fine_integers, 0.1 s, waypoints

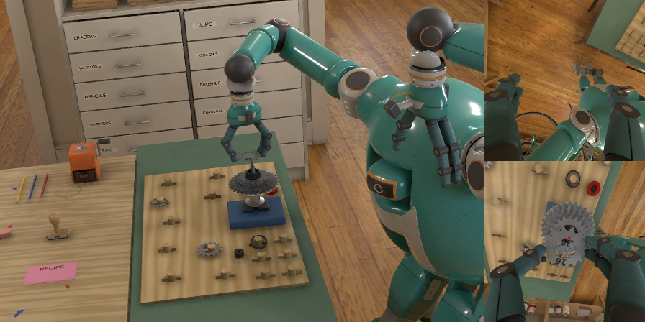R 351 -328 211, -2 0 -100, -100 6 2, 59, tips 0 -38 145, 12 38 147, -12 38 147. L 301 320 470, 0 0 -100, 0 -100 0, 126, tips 0 75 145, 12 -74 147, -12 -74 147. Base. Camera 1024 1226 1092, -34 -81 -47, -90 42 -7
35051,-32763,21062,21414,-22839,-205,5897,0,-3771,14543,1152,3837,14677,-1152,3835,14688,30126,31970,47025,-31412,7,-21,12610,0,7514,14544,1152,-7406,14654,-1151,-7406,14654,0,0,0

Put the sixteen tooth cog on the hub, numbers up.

34097,-32845,18062,21551,-22671,-348,4496,0,-2915,14431,1151,3155,14626,-1151,3251,14648,30141,31914,47025,-31421,-2,-1,12610,0,7514,14544,1152,-7406,14654,-1152,-7406,14654,-4,-9,2
